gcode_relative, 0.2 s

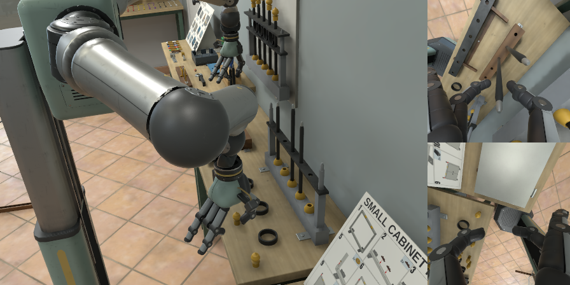R 316 -295 999, 0 0 -100, -93 -37 0, 44, tips 0 -32 129, 23 96 135, 0 30 131, -23 102 129. L 532 559 1048, 0 0 -100, 87 50 0, 27, tips 0 23 145, 23 -103 129, 0 -21 146, -23 -103 129. Base. Camera 178 -1009 1618, 14 87 -48, 98 -20 -8

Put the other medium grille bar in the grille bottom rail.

T1 G91 G1 X0.2 Y0.4 Z0.1 A0.0 B0.0 C0.0 S44.0
T2 G91 G1 X-0.2 Y-0.2 Z-26.3
